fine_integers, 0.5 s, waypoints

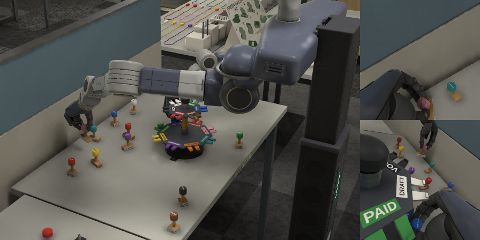R 454 -139 82, -10 15 -98, 85 53 0, 18, tips 14 28 125, 24 61 125, 6 60 125, -10 43 56, -22 42 51. L 684 115 104, -1 -21 -98, -100 3 0, 18, tips 15 -29 125, 23 -62 125, 6 -61 126, -10 -41 57, -22 -41 52. Base. Camera -366 1414 1005, 41 -78 -47, -89 -46 1
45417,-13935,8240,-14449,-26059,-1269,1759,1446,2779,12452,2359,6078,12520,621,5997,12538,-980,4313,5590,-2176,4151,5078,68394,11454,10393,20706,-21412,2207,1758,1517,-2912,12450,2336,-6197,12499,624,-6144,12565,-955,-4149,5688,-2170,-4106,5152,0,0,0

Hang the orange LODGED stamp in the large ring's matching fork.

45781,-14715,10543,-14329,-26109,-1260,3899,1432,1656,12463,2367,7492,12526,622,7512,12545,-980,4113,5890,-2176,4151,5378,66155,9905,20118,15429,-25196,1580,252,1516,-4112,12151,2336,-5696,12399,610,-5630,12369,-1056,-4241,5597,-2167,-4196,5061,-18,-12,-1
